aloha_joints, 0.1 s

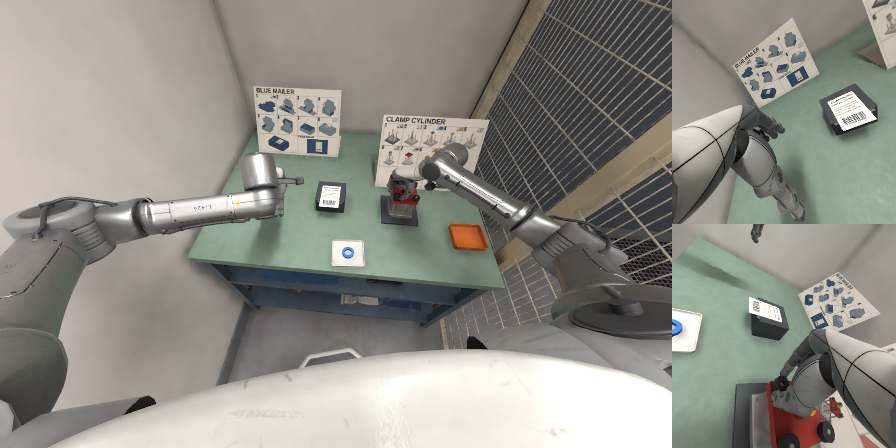R joints 28 52 -33 97 65 -56 -12, 655 -325 140, 0 0 -100, 73 68 -1, 12, tips 15 31 134, 16 71 135, 7 47 72, -11 44 63. L joints 59 42 -77 112 29 -79 88, 644 81 208, 0 0 -100, -100 0 0, 104, tips 9 10 133, 25 -112 135, 6 -113 135, -11 -113 131. Torso joints 867. Base. Camera 129 -13 755, 57 -9 -82, -16 -99 0
[1.029, 0.726, -1.336, 1.946, 0.498, -1.378, 1.533, 1.00, 0.009, 0.010, 0.133, 0.025, -0.112, 0.135, 0.006, -0.113, 0.135, -0.011, -0.113, 0.131, 0.487, 0.907, -0.571, 1.691, 1.141, -0.986, -0.207, 0.11, 0.015, 0.031, 0.134, 0.016, 0.071, 0.135, 0.007, 0.047, 0.072, -0.011, 0.044, 0.063, 0.867, 0.000, 0.000, 0.000]

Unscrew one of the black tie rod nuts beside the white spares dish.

[1.029, 0.726, -1.336, 1.948, 0.499, -1.378, 1.533, 1.00, 0.009, 0.010, 0.133, 0.025, -0.112, 0.135, 0.006, -0.113, 0.135, -0.011, -0.113, 0.131, 0.401, 0.817, -0.518, 1.775, 0.734, -1.059, 0.296, 0.12, 0.015, 0.031, 0.133, 0.016, 0.073, 0.135, 0.007, 0.047, 0.072, -0.010, 0.044, 0.063, 0.867, 0.000, 0.000, 0.000]
